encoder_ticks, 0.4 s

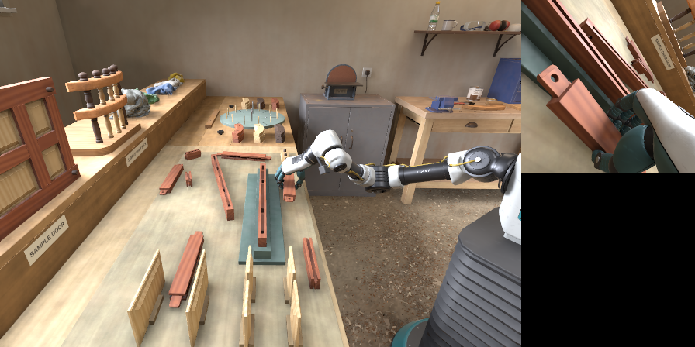R joints 38 57 99 23 -98 24, 487 -600 77, -12 -28 -95, 82 -57 6, 34, tips 16 23 124, 21 73 125, 4 73 125, -13 72 122, -27 71 109. Torso joints 211. Base. Camera 1090 145 598, -48 -76 -44, -84 54 1
2476,2697,3178,2308,932,2321,34,16,23,124,21,73,125,4,73,125,-13,72,122,-27,71,109,211,0,0,2048

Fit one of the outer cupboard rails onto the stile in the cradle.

2612,2527,3148,2105,896,2397,20,16,47,117,21,60,122,4,66,123,-12,68,121,-27,71,109,211,0,0,2048
